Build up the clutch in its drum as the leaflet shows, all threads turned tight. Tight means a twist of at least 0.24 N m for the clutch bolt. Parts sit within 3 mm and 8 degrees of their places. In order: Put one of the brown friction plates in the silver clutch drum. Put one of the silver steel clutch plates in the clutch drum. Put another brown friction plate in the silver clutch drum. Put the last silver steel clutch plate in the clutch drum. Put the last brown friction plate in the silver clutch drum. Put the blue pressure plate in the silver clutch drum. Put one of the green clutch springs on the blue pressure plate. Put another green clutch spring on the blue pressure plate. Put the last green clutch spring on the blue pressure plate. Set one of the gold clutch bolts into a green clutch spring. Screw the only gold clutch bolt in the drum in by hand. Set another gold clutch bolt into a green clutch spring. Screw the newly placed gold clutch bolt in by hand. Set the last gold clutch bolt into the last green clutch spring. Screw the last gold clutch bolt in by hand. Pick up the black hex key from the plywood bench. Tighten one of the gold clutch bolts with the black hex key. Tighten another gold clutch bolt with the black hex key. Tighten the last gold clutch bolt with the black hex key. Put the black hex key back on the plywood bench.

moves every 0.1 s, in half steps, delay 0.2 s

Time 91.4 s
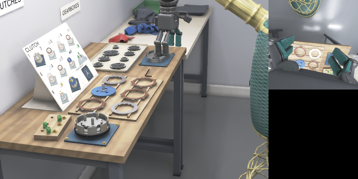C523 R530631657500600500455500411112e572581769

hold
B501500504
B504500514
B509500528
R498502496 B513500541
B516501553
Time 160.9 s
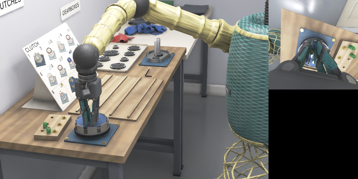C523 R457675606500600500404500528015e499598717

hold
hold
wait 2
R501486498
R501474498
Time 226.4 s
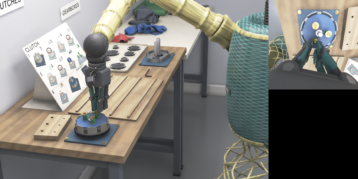C523 R463671625500600500412500547014e507581733

R491500498500442500500
R498500499500480500500
hold
R503500500500508500500
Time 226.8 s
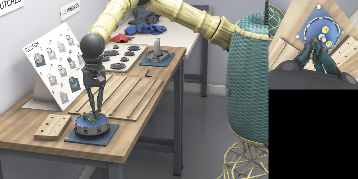C523 R460672625500600500401500486008e503590736

R508500499500542500500e513476492
R514500498500578500500
R518500496500596500500
R518500493498598499500
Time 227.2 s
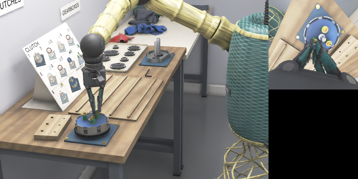C523 R461672625500600500400500498008e504588735

R516500489498600499500e527456470
R514500488500600497500e529454464
R511500486500600497500e531456461
R509500484498592499500
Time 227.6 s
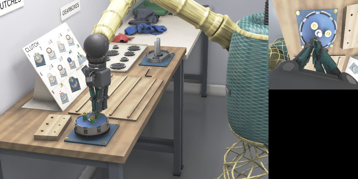C523 R464672624499600500424500565008e509578731

R506500489500558500500
hold
hold
hold
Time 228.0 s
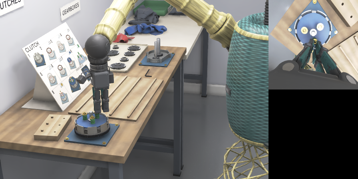C523 R465672622500600500476500597008e515571723

R501500498498500499510
R501498498498500499506
hold
hold
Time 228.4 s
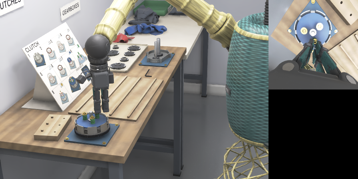C523 R466672622500600500478500598014e515570723

R502496501
R503488500
R501480498
R500474500
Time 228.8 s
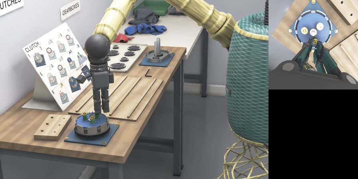C523 R466672622501600500478500598014e515570723

R502478507500498500508
R507486520500494500500
R516494549500490500500
R527500582500484500500
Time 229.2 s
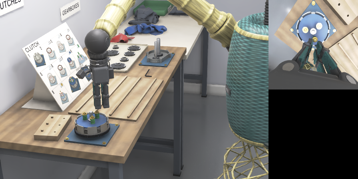C523 R466667622501600500477500597019e516569725

R535502605500478500500
R537504614500474500500
R539508618500474500500
R541510620501474498500e533498614
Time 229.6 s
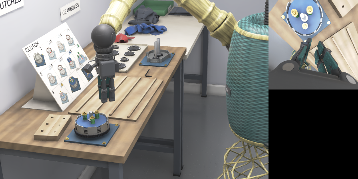C523 R471666638500600500466500594022e519566741

R540510621503474500500e539502613
R541510620503474500500e541512617
R540512621501474498500e544522619
R537512622501474498500
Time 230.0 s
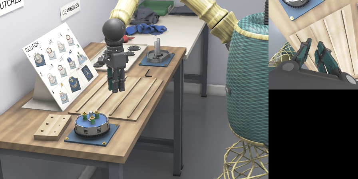C523 R479668665500600499448500585022e526566767

R538512620501474498500
R541512620503474500500
R542512622503474500500
R540512621503474500500
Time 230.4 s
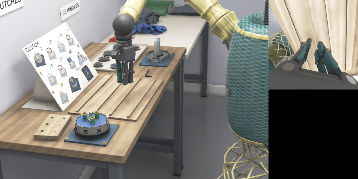C523 R487671691500600499432501574022e537572794

R539514618501474498500
R538516620502474497500
R538516620503474500500
R538516617503474500500
